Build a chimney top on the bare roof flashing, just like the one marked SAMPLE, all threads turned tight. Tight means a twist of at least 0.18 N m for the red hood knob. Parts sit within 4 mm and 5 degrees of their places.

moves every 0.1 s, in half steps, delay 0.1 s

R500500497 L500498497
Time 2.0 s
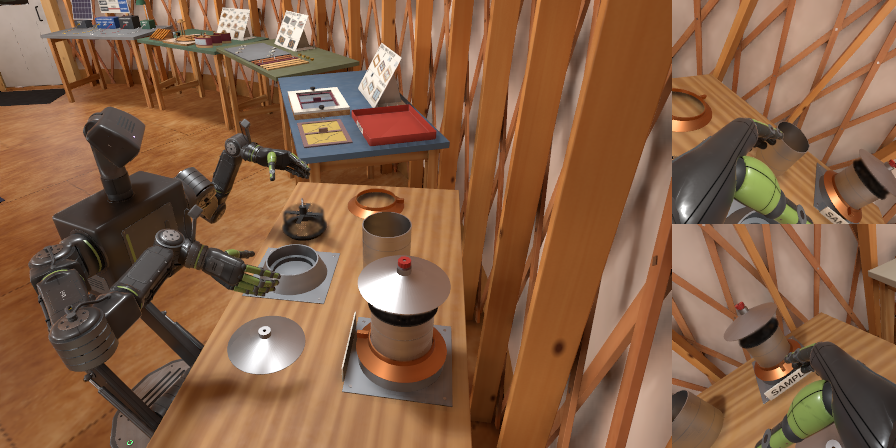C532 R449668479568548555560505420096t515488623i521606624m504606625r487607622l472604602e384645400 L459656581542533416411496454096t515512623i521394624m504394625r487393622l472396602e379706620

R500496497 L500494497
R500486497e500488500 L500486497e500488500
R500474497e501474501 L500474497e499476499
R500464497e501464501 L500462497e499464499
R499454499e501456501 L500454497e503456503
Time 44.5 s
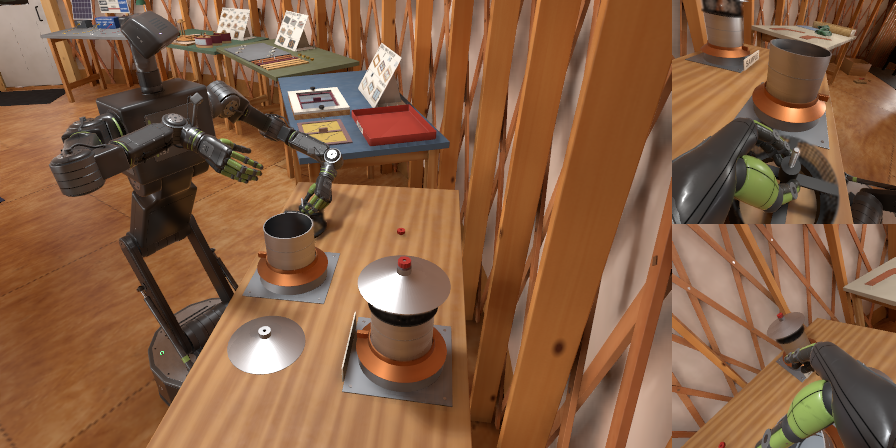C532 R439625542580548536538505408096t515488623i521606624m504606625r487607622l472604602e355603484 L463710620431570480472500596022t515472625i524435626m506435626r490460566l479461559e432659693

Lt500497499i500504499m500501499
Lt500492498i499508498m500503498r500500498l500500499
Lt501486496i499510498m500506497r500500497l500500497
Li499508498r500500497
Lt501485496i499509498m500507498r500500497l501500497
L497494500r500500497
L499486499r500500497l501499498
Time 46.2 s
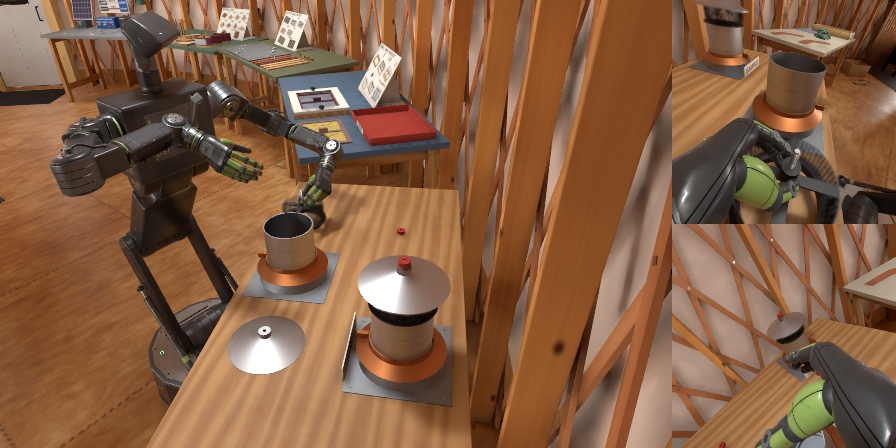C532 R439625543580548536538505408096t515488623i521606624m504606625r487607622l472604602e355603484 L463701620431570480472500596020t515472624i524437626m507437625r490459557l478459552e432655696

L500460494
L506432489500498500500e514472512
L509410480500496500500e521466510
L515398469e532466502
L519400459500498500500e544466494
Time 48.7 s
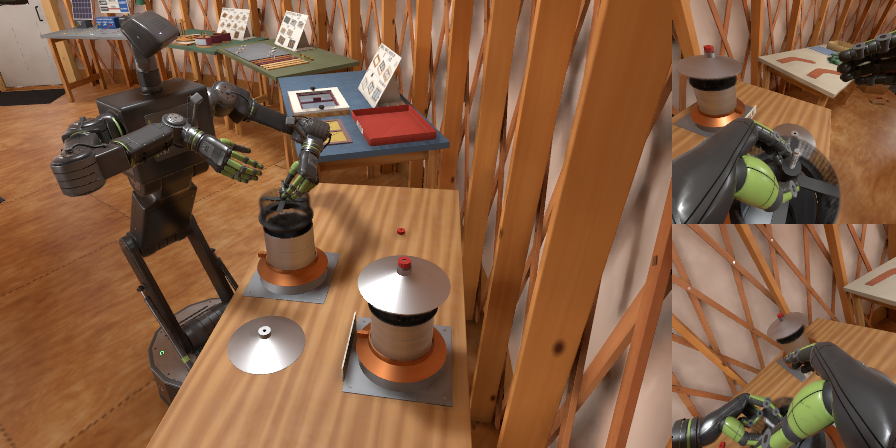C532 R439625543580548536538505408096t515488623i521606624m504606625r487607622l472604602e356603484 L457658554434570474461497592020t515472624i524437626m507437625r490458556l478458551e466651659

L499508501497504494500
L499512501
L499512501499502496500
L499510501t504484496i498509497m499505498r500499500
L499508501
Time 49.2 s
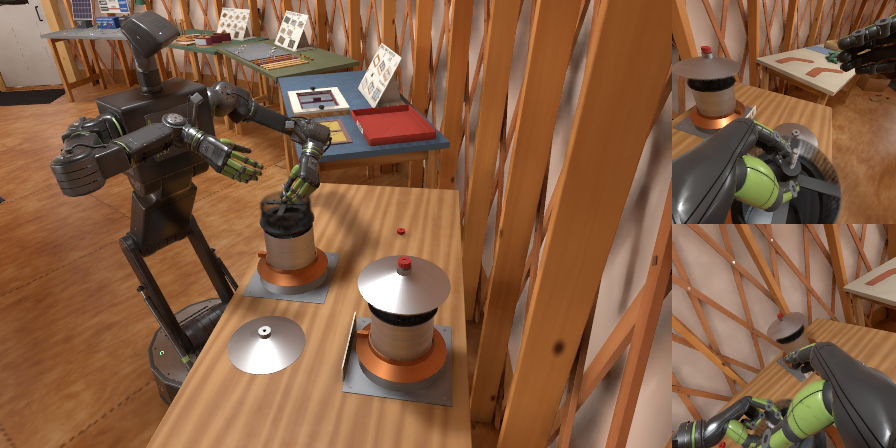C532 R439625542580548536538505408096t515488623i521606624m504606625r487607622l472604602e355603484 L458662554436572474463500593020t516472624i524437626m506437625r490458556l478458551e465652660

L497508500
L497508500
hold
hold
L497496500
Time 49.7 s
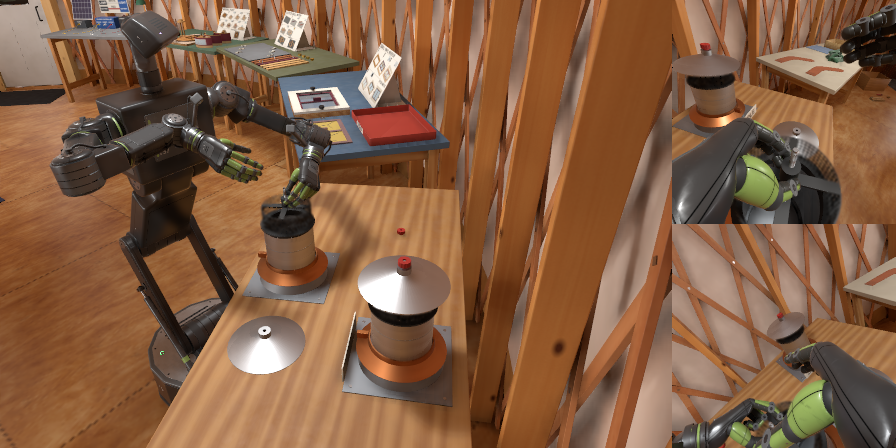C532 R439625542580548536538505408096t515488623i521606624m504606625r487607622l472604602e355603484 L458664554436572474463500593020t516471625i524436626m506437625r490457556l478458551e464653660

hold
L497498500
L497500500499504499500t502485496
L497504500499506499500
L496506501499506499500
L496508501497504497500t501489497i499507498m500504499
L496504501499502499500t501496499i500502499m500501499
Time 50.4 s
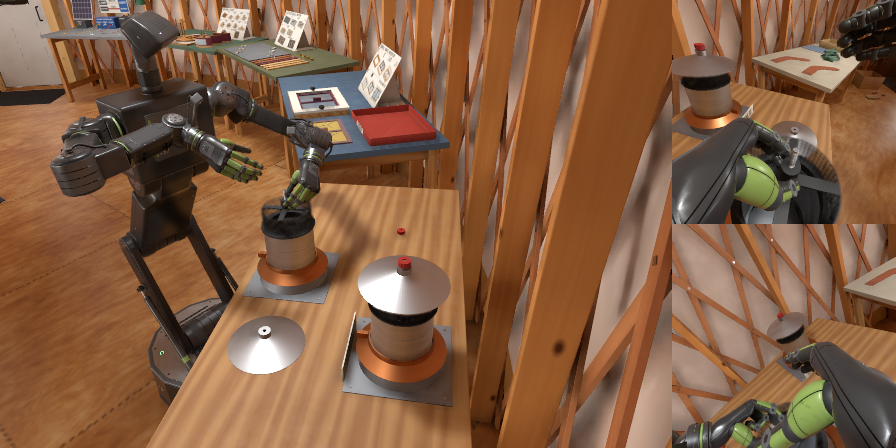C532 R439625542580548536538505408096t515488623i521606624m504606625r487607622l472604602e355603484 L457666554436573476467502594020t516471625i524436626m506437625r490457556l478458551e464654660

Lt500501500i500499500m500499500
Lt500503500i500497500m500497500
Lt500505500i499495500m500495500
Lt500508500i499491499m500491500r500501502l500502504
Lt499505500i500494499m500494500r500502506l500501503
Lt499502500i500497500r500501504l501502506
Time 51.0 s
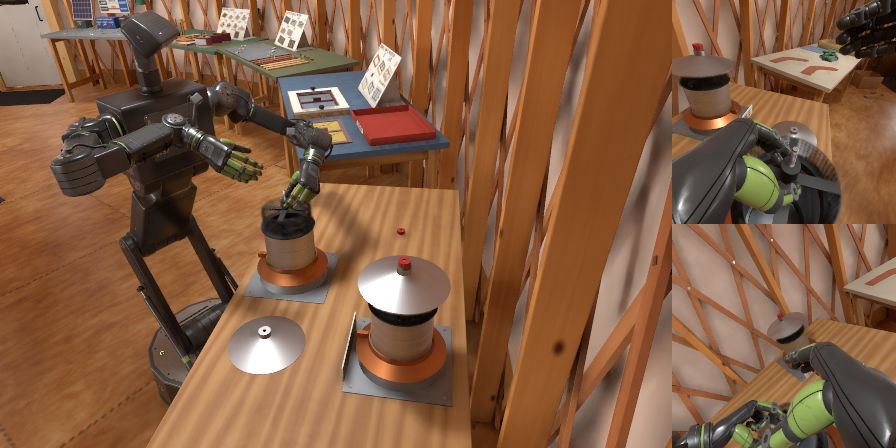C532 R439625542580548536538505408096t515488623i521606624m504606625r487607622l472604602e355603484 L457666555436573476467502594034t516478625i523429626m506429625r490458557l478460553e464654660

Li500501500m501500500l501501504
Li500501500r500500502l500500503
Ll500500502
Lr500500502
Lr500500502
Lr500500502l501500501
L497490500r500500502
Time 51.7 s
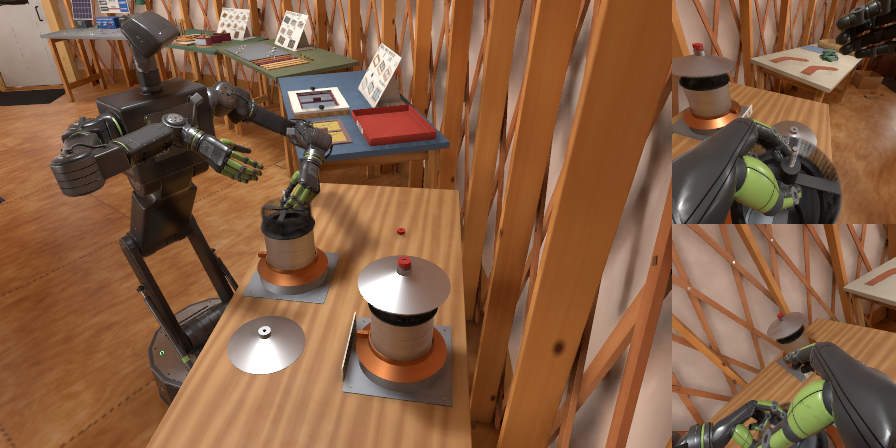C532 R439625542580548536538505408096t515488623i521606624m504606625r487607622l472604602e355603484 L457666555436573476467502594036t515479625i523428625m507428625r490459564l478461558e464654660

L497478500
L499456501r500501501
L500434500499500499500r500501501
L511420500497496497500
L524422502494490494500
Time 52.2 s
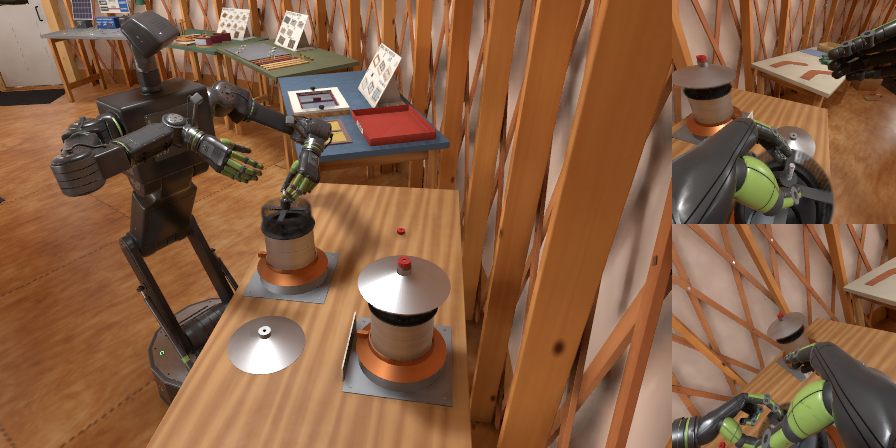C532 R439625542580548536538505408096t515488623i521606624m504606625r487607622l472604602e355603484 L459654555437573475466504594036t515479625i523428625m507428625r490460566l479461559e467650658

L539436507492480488500
L554454510489474486500
L558470511489470483500
L559480513488468481500
L558484514489468480500
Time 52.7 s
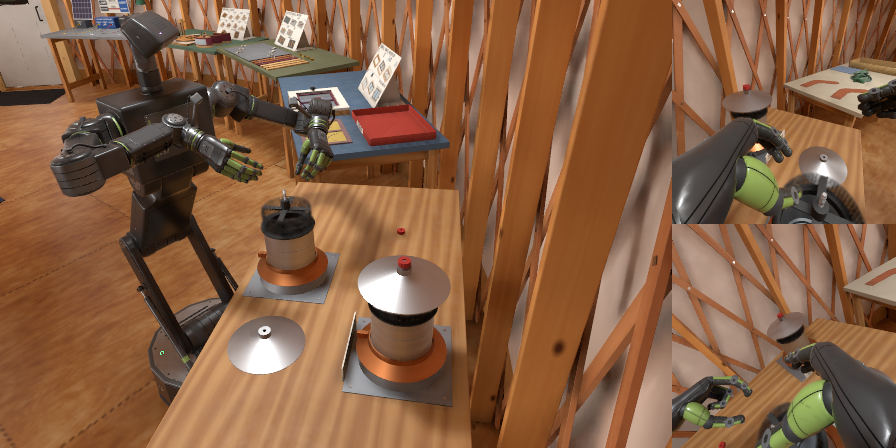C532 R439625543580548536538505408096t515488623i521606624m504606625r487607622l472604602e355603484 L472643556453577457448516584036t515479625i523428625m507428625r490460566l479461559e468645663

L558486517492468480500
L556486521492468480500
L556488524492468480500
L552490528495468480500
L549492531496468479500
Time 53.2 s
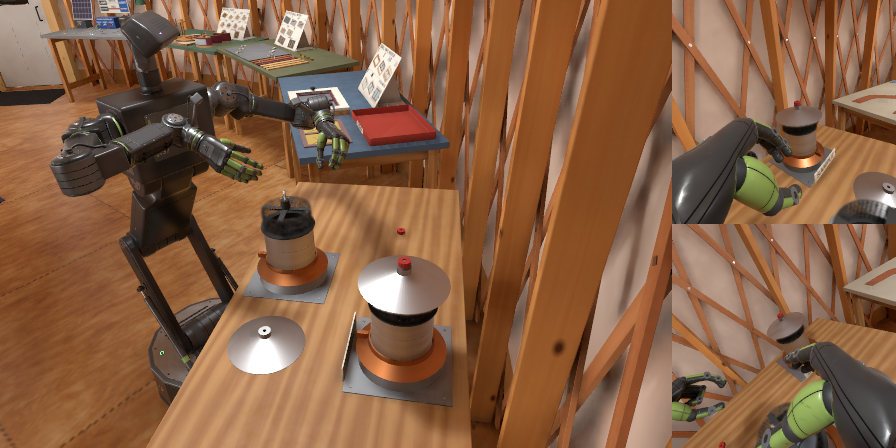C532 R439625543580548536538505408096t515488623i521606624m504606625r487607622l472604602e355603484 L492640562487579440429535561036t515479625i523428625m507428625r490460566l479461559e465641674

L546492534496466479500
L544494538498466480500
L540494542498466480500
L537496545500468480500
L536496546500466480500
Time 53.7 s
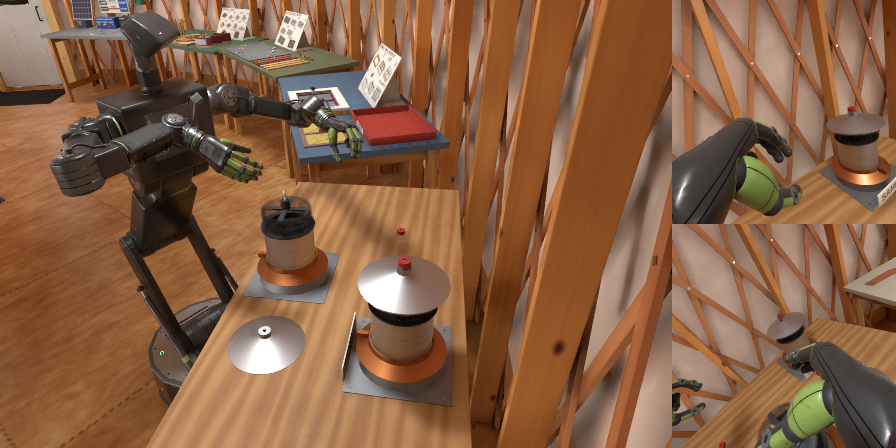C532 R439625542580548536538505408096t515488623i521606624m504606625r487607622l472604602e355603484 L504639571518577439422549539036t515479625i523428625m507428625r490460566l479461559e461642680

L531496547502466479500
L527496549503466480500
L526498550503466480500
L524498551503466480500e483524502
L523498553505466482500
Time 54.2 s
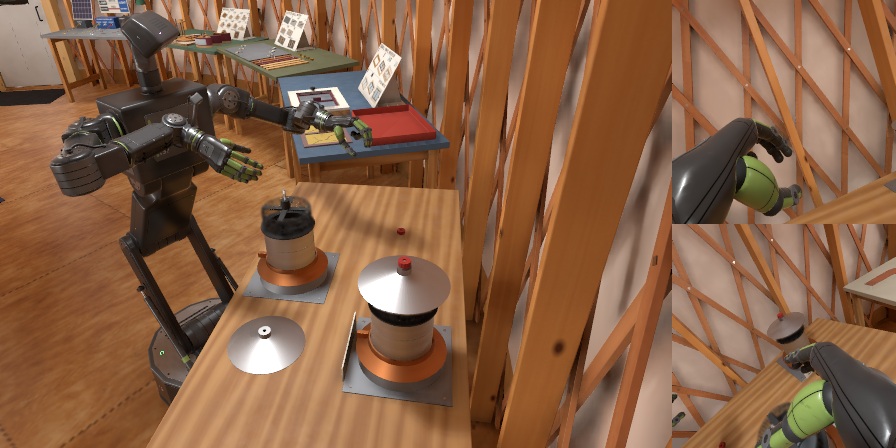C532 R439625542580548536538505408096t515488623i521606624m504606625r487607622l472604602e355603484 L515638587552571453424564513036t515479625i523428625m507428625r490460566l479461559e454650682

L519498551506468483500
L516498546505470485500
L512498536505476487500
L505498523503484492500
L501498510
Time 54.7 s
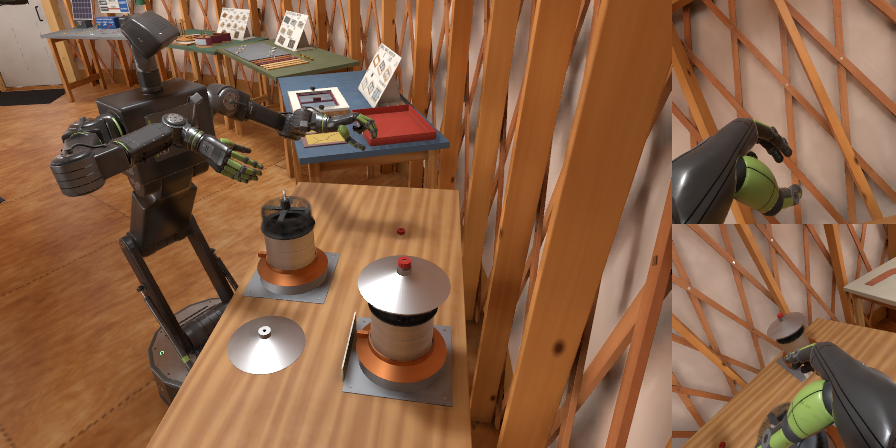C532 R439625542580548536538505408096t515488623i521606624m504606625r487607622l472604602e355603484 L520638598569565469431573499036t515479625i523428625m507428625r490460566l479461559e451654681

hold
L497498500
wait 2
R497500503503500500500
R497504506507498502500
R496510510515496505500
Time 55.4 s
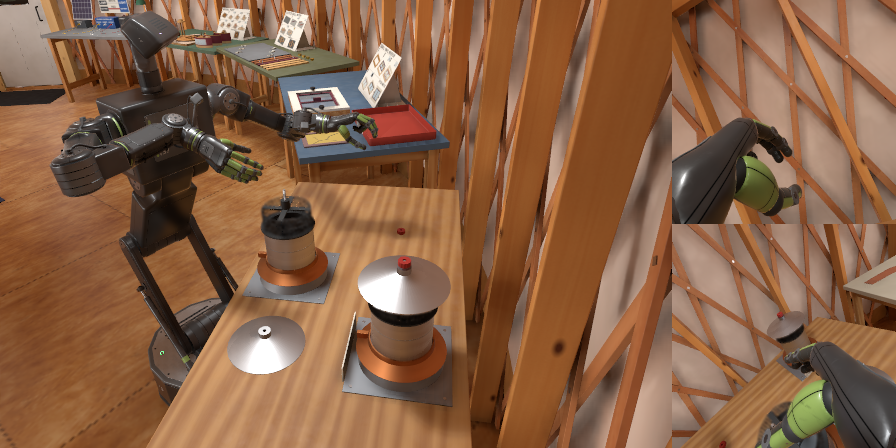C532 R439626543580548536538507408096t515488623i521606624m504606625r487607622l472604602e355603484 L521638599571565471432573498036t515479625i523428625m507428625r490460566l479461559e451655681

R493516515525496506500e492506497
R491520522534496509500e492506497
R488522531542494512500e489518494
R485524536553494515500e483524491
R482520542562494518500e479522492 Le497494503
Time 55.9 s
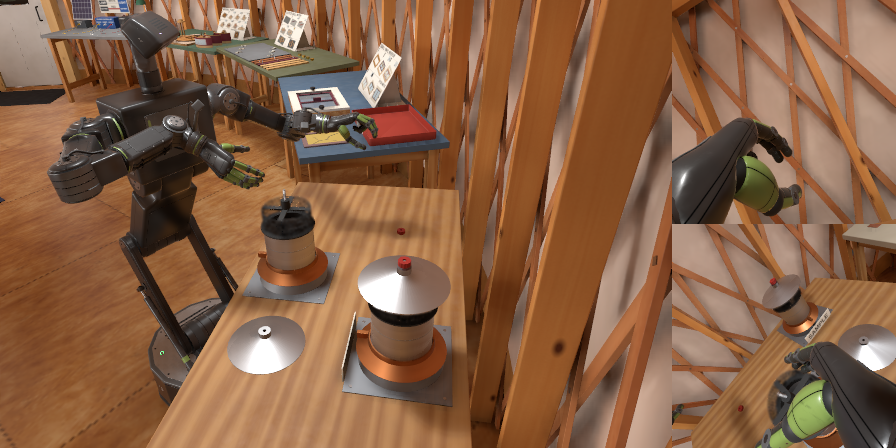C532 R438631550574541554540538416096t515488623i521606624m504606625r487607622l472604602e353606483 L521638599571565471432573498036t515479625i523428625m507428625r490460566l479461559e451655681

R479514545570496519500e476524492 Le503498503
R476506548579498522500e475526491
R475494549587500525500e470528492
R476478545594504526500e469530494
R479462536601508528500e469532494 Le500502497
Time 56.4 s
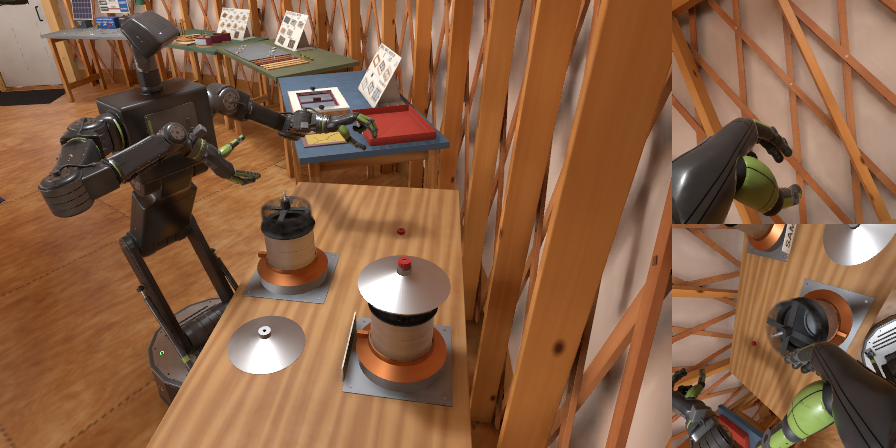C532 R432632564568506573527590467096t515488623i521606624m504606625r487607622l472604602e347613481 L521638599571564471432573498036t515479625i523428625m507428625r490460566l479461559e451655681

R482452525607510531500e463534494
R488438511612512534500e466532496
R496424490618514534500e460530496
R501422466621516534500e456534498
R508420439622520533500e455532499
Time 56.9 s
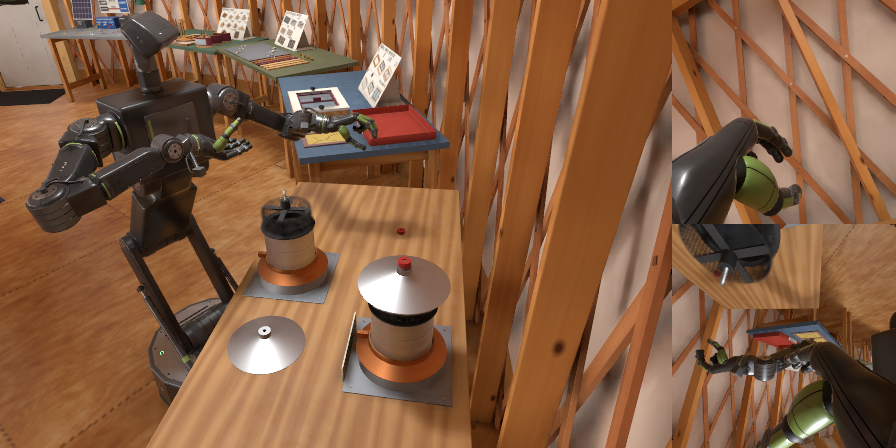C532 R431612564584461539499570572096t515488623i521606624m504606625r487607622l472604602e335623479 L521638599571565471432573498036t515479625i523428625m507428625r490460566l479461559e451655681

R515430414624522531500
R517442393625524527500
R516458374623526524500
R510478360620528521500
R503498350617530515500e460528508
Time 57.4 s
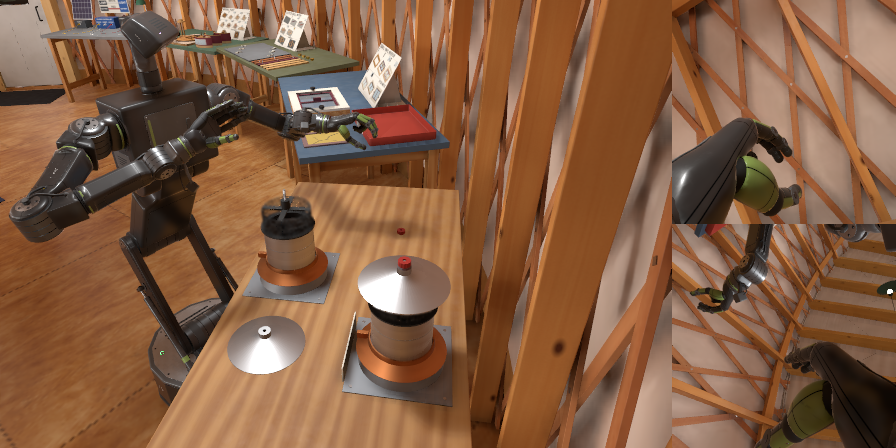C532 R436600535595474481512473595096t515488623i521606624m504606625r487607622l472604602e326628479 L521638599571565471432573498036t515479625i523428625m507428625r490460566l479461559e451655681

R495520347610532511500e460520508
R485538348604536508500e463514508
R475552358596538505500e466512508
R465564368589540503500e469510508
R457568383578540503500e472508508
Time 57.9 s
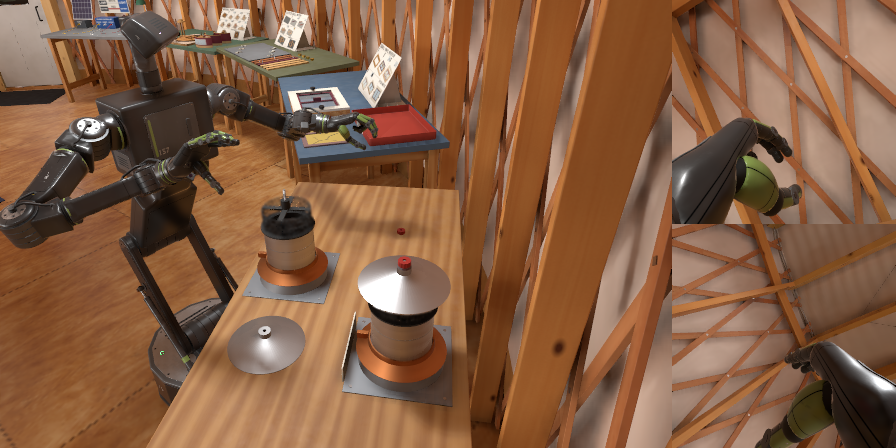C532 R431613490581526447538409514096t515488623i521606624m504606625r487607622l472604602e313633482 L521638599571565471432573498036t515479625i523428625m507428625r490460566l479461559e451655681

R451570400569538503500e474504508
R448568417561538500500e476504507
R448564431552536500500e480504505
R452556447542532501500e484502504
R457548458532528502500
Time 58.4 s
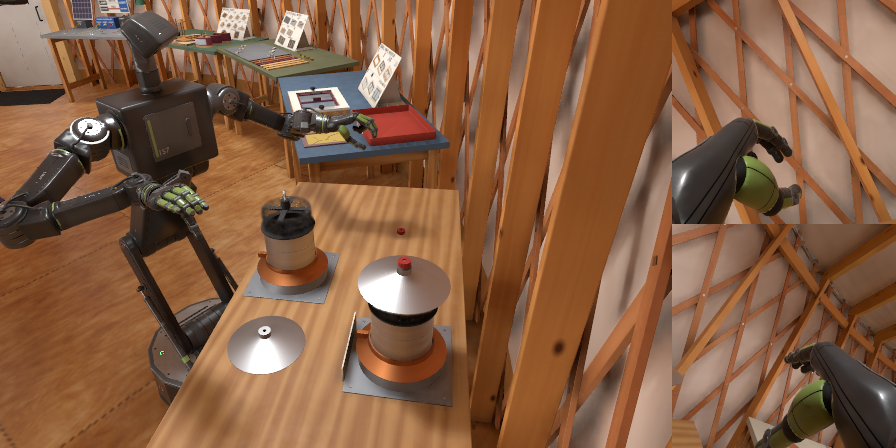C532 R419630469564555446534417456096t515488623i521606624m504606625r487607622l472604602e307634483 L520638599571565471432573498036t515479625i523428625m507428625r490460566l479461559e451655681

R464536471525522501500
R474526481517516500500
R483514491510510502500
R492504497
hold
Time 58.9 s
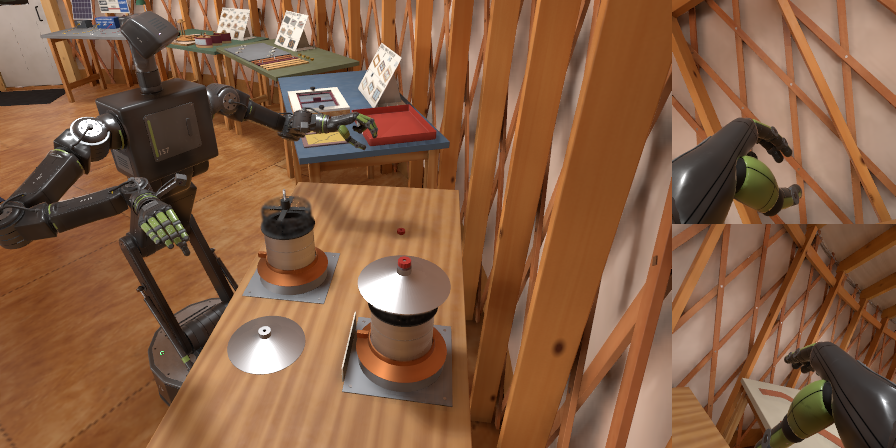C532 R412639463555565447526427437096t515488623i521606624m504606625r487607622l472604602e305635484 L520638599571565471432573498036t515479625i523428625m507428625r490460566l479461559e451655681

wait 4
R497496503
hold
hold
hold
R507510504503498500500t500509501i500491501m500490500r500491500l500493504
R517526509506494503500t500512501i500488501m500488500r500488500l500491505
R527548513511490509500t500513501i500486501m500488500r500488500l501491504
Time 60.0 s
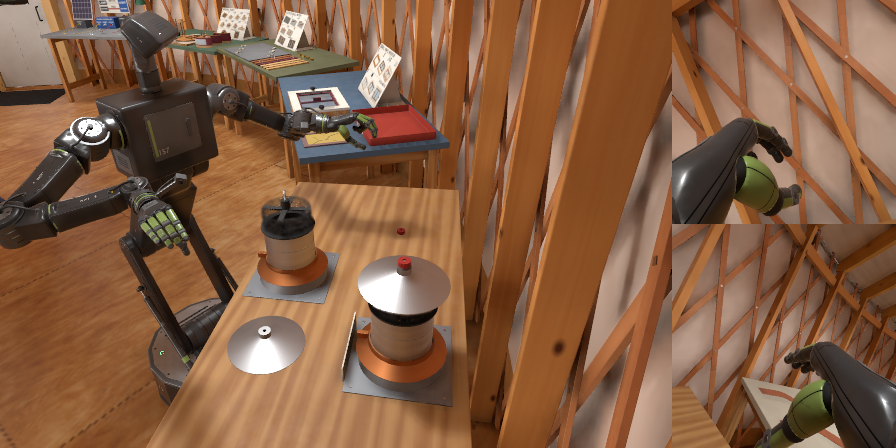C532 R412639463555566448526427436096t515490624i521603625m504604625r488605622l472603603e305635484 L520638599571565471432573498036t515479625i523428625m507428625r490460566l479461559e451655681

R535566519518484513500t500512500i500489500m500488500r500488500l501490504e518512499
R538578519522482517500t500512500i500489500m500488500r500488500l500492503e520510498
R538584519524480519500t500512500i500490500m500488500r500488500l500484502e524510499
R538588519522478520500t500512500i500489500m500488500r500488500e527512499
R536586518519478520500t500505500i500498500m500499500r500495500l500495499e531510498
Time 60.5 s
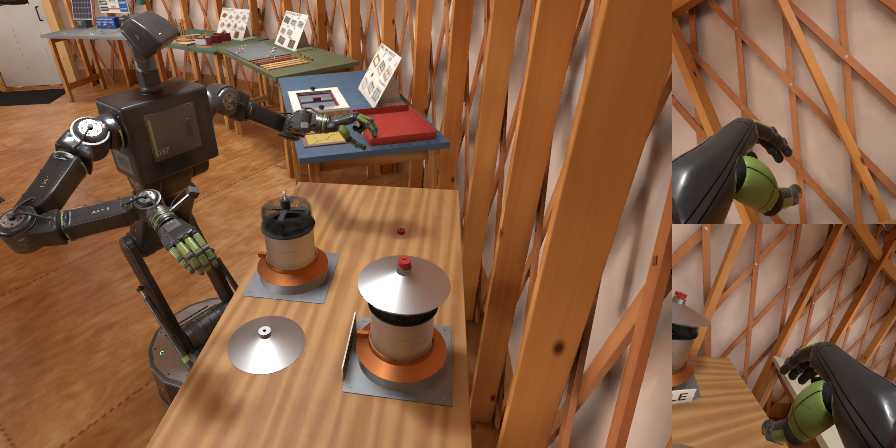C532 R423661469550581471547446430055t515512624i521582626m504582625r488582622l473582610e312639484 L521638599571565471432573498036t515479625i523428625m507428625r490460566l479461559e451655681

R536586518519478523500t501519497i500491499m500496499r500495500l500499499
R536584518519478523500t500502500i500497500m500497500l500499500
R538586519516478523500t501509498i500492499m500494499l500498500
R536586518515478524500t499494501i500501500m500498500
R535584516514478526500m500499500
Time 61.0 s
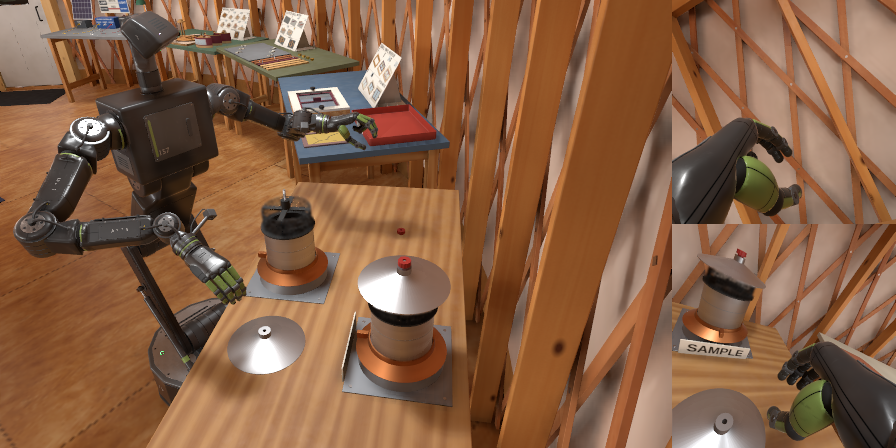C532 R432684474536593493569469434037t515523624i521574625m504576625r488576622l472578609e322642484 L520638599571565471432573498036t515479625i523428625m507428625r490460566l479461559e451655681

R535584516512478524500e568500502
R534580515511478523500
R529574513508480523500t500499500
R520556512507486519500
R511536509504490513500
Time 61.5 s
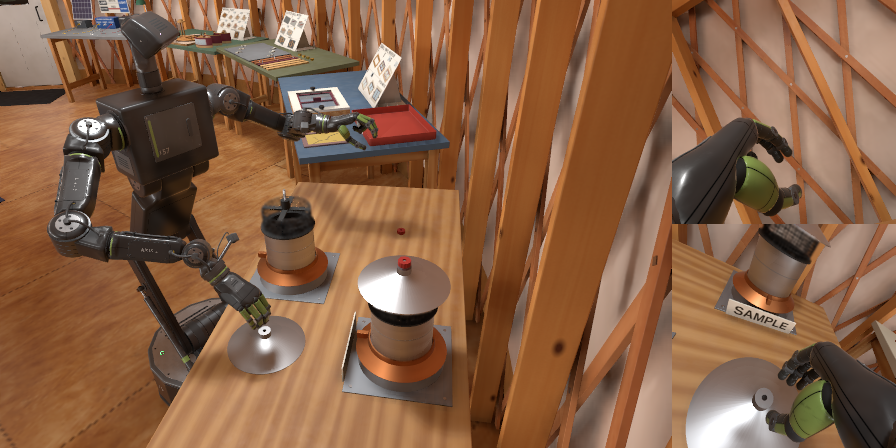C532 R441709479510599509586496449041t515519624i521575625m504575625r488576622l472577609e342643486 L521638599571565471432573498036t515479625i523428625m507428625r490460566l479461559e451655681

R503516503
hold
hold
hold
R503514494
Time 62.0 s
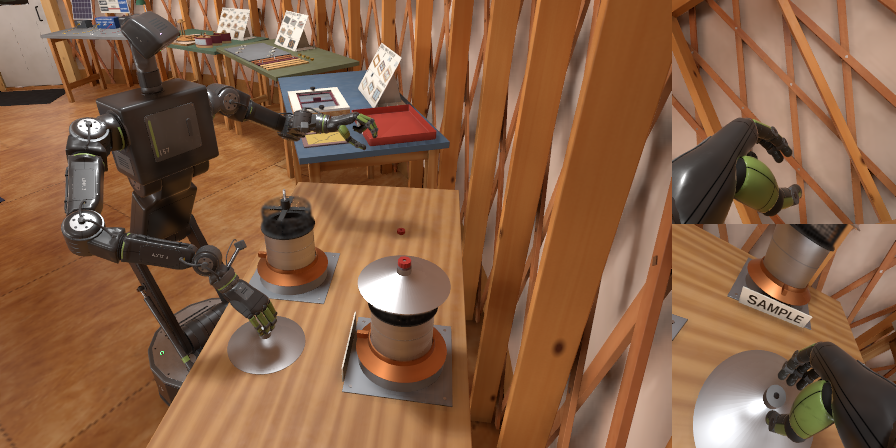C532 R442713479506599511588500452041t515519624i521575625m504575625r488576622l472577609e344644487 L520638599571565471432573498036t515479625i523428625m507428625r490460566l479461559e451655681

R509528489
R507532493
R500526497
R497514500
hold
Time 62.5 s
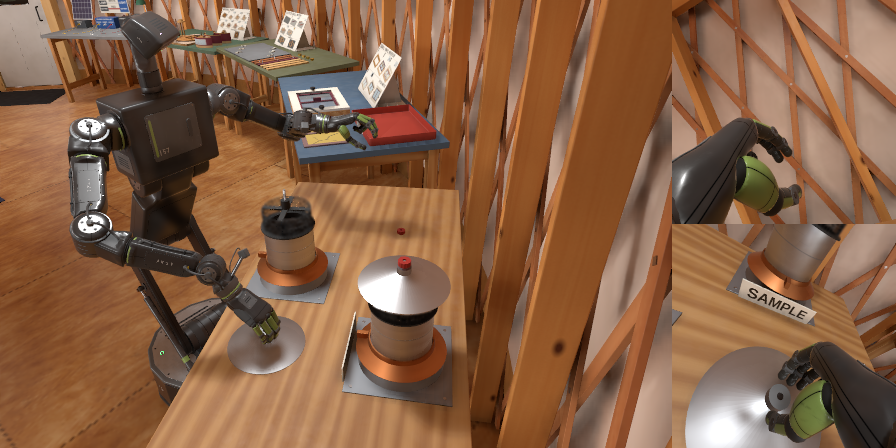C532 R444720478506599511588500452041t515519624i521575625m504575625r488576622l472577609e348647489 L521638599571565471432573498036t515479625i523428625m507428625r490460566l479461559e451655681

hold
Rt500505500i500496500m500496500r500495500l500495500
hold
Ri500495500m500496500r500495500l500495500
Rt500504500i500496500m500496500r500495500l500495500
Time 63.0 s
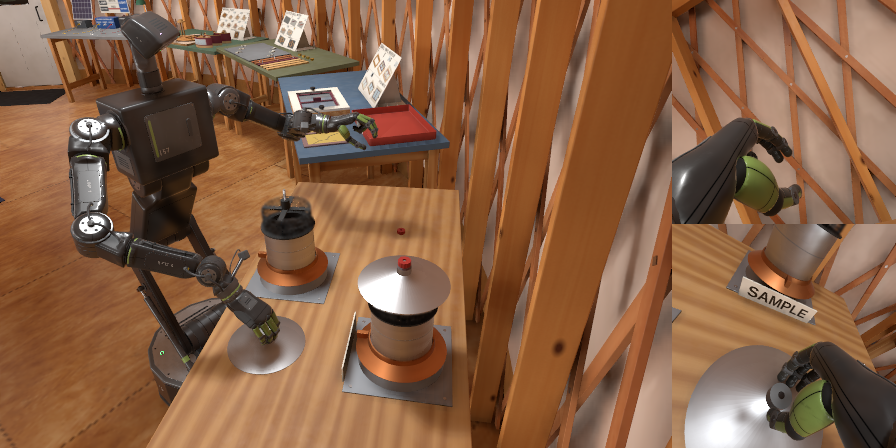C532 R444720478506599510588500452034t515523624i521571625m504571625r488571622l472573609e348647489 L521638599571565471432573498036t515479625i523428625m507428625r490460566l479461559e451655681

Rt500504500i500496500m500496500r500495500l500495500
Rt500504500i500496500m500496500r500495500l500495500
Rt500499500i500496500m500496500r500495500l500495500
Rt500501500i500499500m500501500
Rt501510498i500496499m500499499
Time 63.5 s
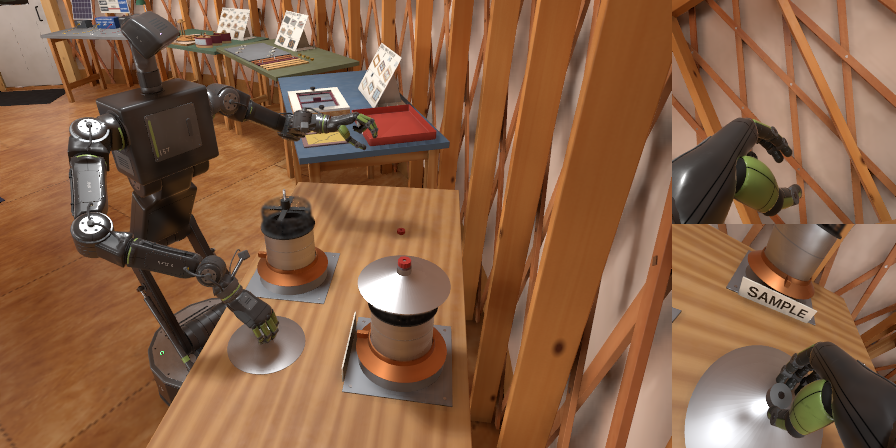C532 R444720478506599510588500452028t515524625i521567626m504566625r488564622l472565609e348647489 L521638599571565471432573498036t515479625i523428625m507428625r490460566l479461559e451655681

Rt502519495i500493498m500497499
Rt502524492i499489496m500494498
R497494500t502522493
R497486500i499487497m500492498r500499500
R497474500i500487497
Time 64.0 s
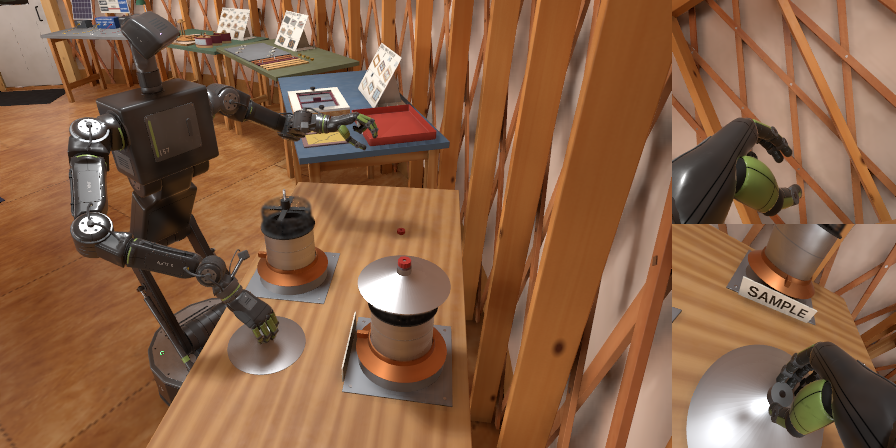C532 R444719478506599510588500452024t515528624i521567625m504568625r488563622l472564609e347647489 L521638599571565471432573498036t515479625i523428625m507428625r490460566l479461559e451655681

R499464501
R499462501m501492497
R499466499e497480491
R497480500
hold
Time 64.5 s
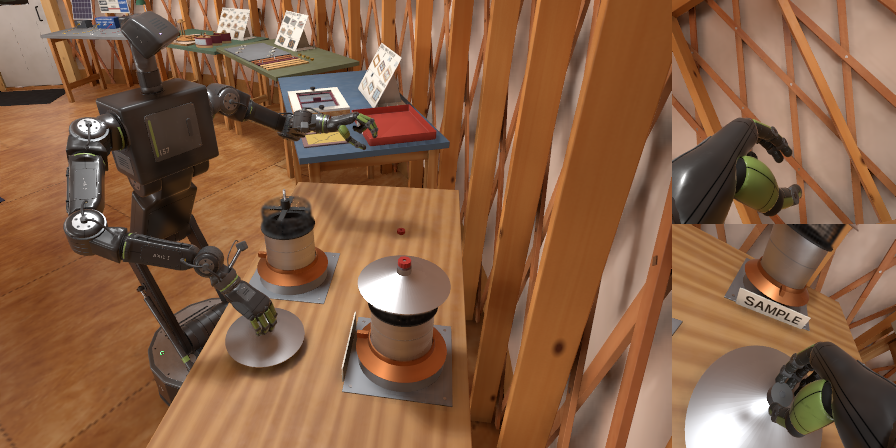C532 R444712477506599510588499452024t515528624i522567625m504567625r488562622l472564609e346643487 L521638599571565471432573498036t515479625i523428625m507428625r490460566l479461559e451655681

hold
hold
R499480501500496500500
R498460504500492500500
R500432506500486500500
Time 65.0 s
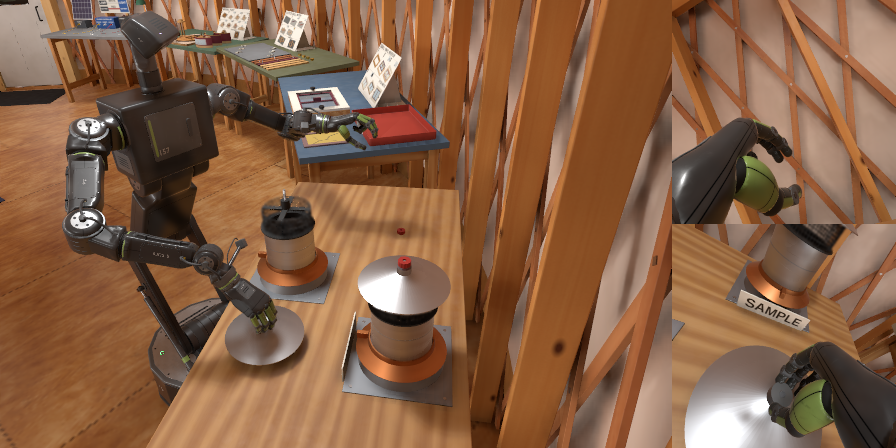C532 R444708478506599511589500454024t515528624i522567625m504567625r488562622l472564609e345641486 L521638599571565471432573498036t515479625i523428625m507428625r490460566l479461559e451655681

R500412508500482500500
R500398514500478497500
R500392520500476497500e495448483
R502394526500476500500e500446486
R502396531500476500500
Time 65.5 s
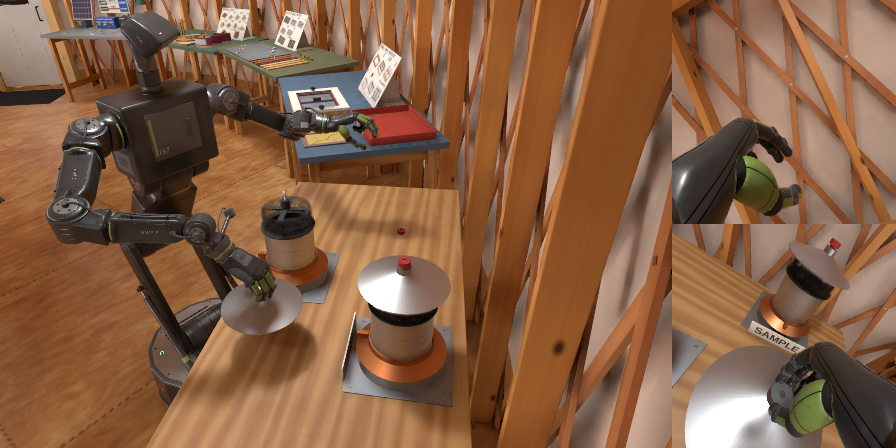C532 R444682483504599511596499473024t515528624i522567625m504567625r488562622l472564609e343628481 L520638599571565471432573498036t515479625i523428625m507428625r490460566l479461559e451655681

R505400540500474500500
R506400547500474500500
R507406554500474500500
R507410560499474499500
R508416567501474499500e530462505
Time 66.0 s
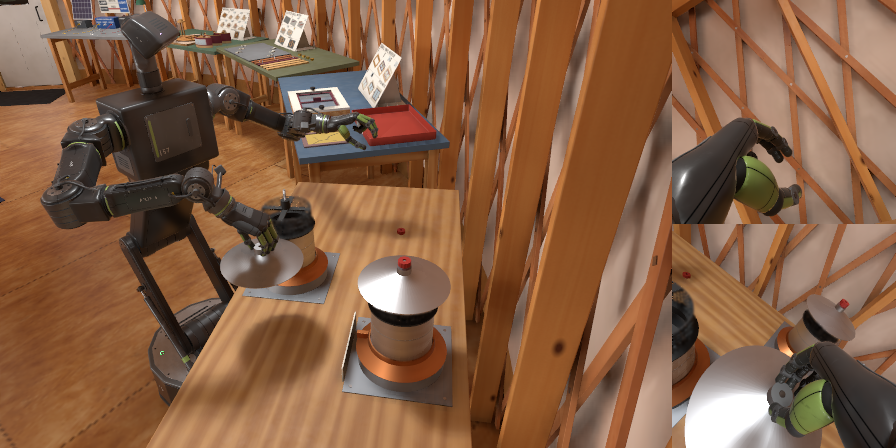C532 R446659494502599511600499495024t515528624i522567625m504567625r488562622l472564609e346620481 L521638599571565471432573498036t515479625i523428625m507428625r490460566l479461559e451655681

R510420571501476499500
R511426578500476500500
R511434584500474500500
R512440588500474497500
R513448592500474497500t502520494m501491496
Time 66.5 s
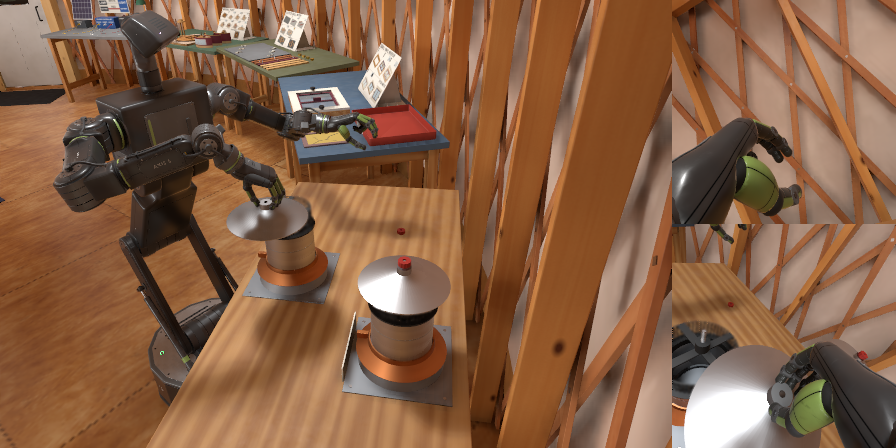C532 R450639518500599511598498521024t515528624i522567625m504567625r488562622l472564609e357610484 L521638599571565471432573498036t515479625i523428625m507428625r490460566l479461559e451655681

R513458595500474500500e553474527
R513468598500476500500
R513484598501476499500
R512498596501476499500
R509524579501478499500
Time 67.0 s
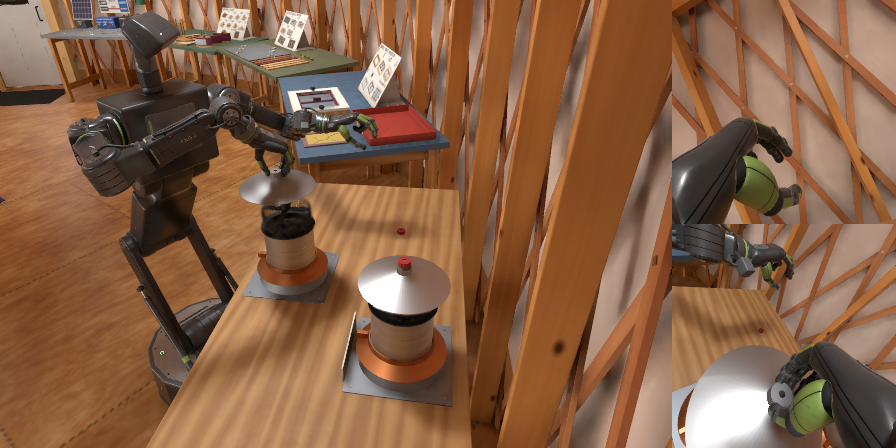C532 R455633544497599511590498543024t515528624i522566625m504567625r488562622l472564609e371606492 L521638599571565471432573498036t515479625i523428625m507428625r490460566l479461559e451655681

R507540560501482499500
R503550533501488499500
R500548514e507522504
R496536504
R496520498
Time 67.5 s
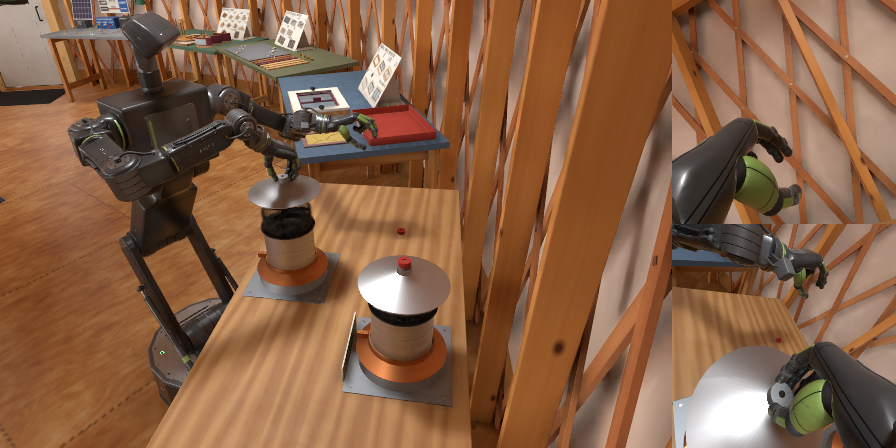C532 R456645553497599511585497552024t515528624i522566625m504567625r488562622l472564609e375613495 L521638599571565471432573498036t515479625i523428625m507428625r490460566l479461559e451655681

R497508500
hold
hold
hold
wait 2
R496496498
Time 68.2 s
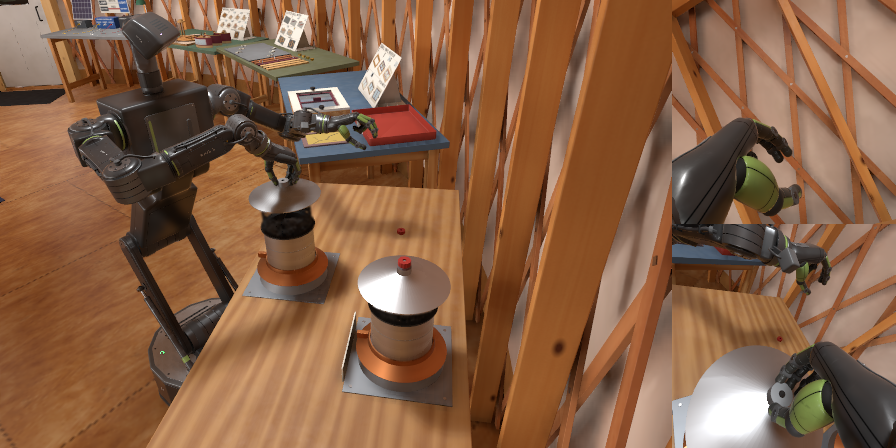C532 R456647553497599511585497552024t515528624i522566625m504567625r488562622l472564609e375614495 L521638599571565471432573498036t515479625i523428625m507428625r490460566l479461559e451655681

R494496497
hold
hold
hold
R497506500499500501500
R499514501
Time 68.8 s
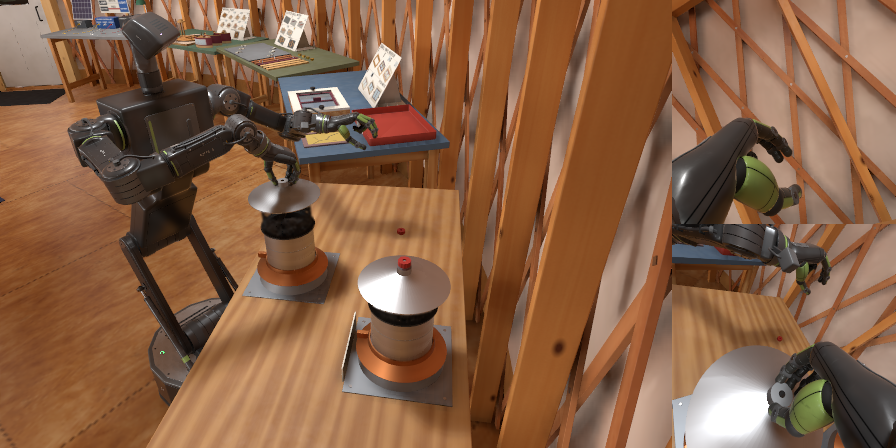C532 R456647553496599511585497552024t515528624i522566625m504567625r488562622l472564609e375614495 L521638599571565471432573498036t515479625i523428625m507428625r490460566l479461559e451655681

R499516501500500503500
R497512500
R497508500
R497506500
R497504500
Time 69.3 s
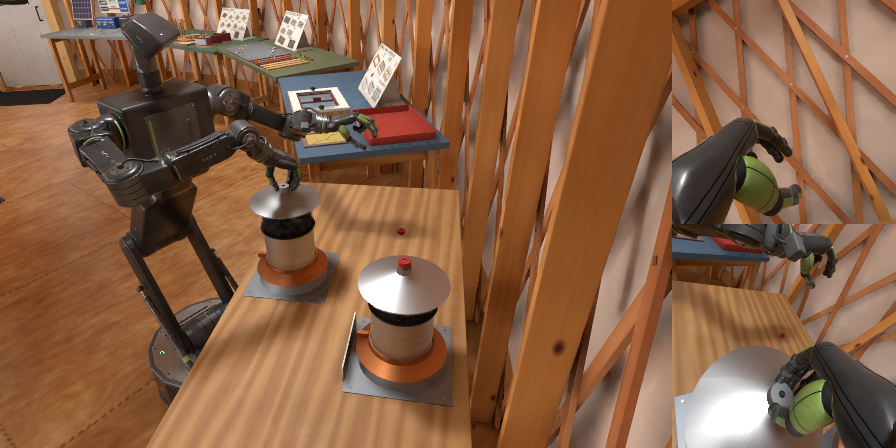C532 R456652553495599511586499552024t515528624i522566625m504567625r488562622l472564609e375616495 L521638599571565471432573498036t515479625i523428625m507428625r490460566l479461559e451655681

hold
hold
hold
R496506498
R496516498500500497500t501520494i498487496
R497522500
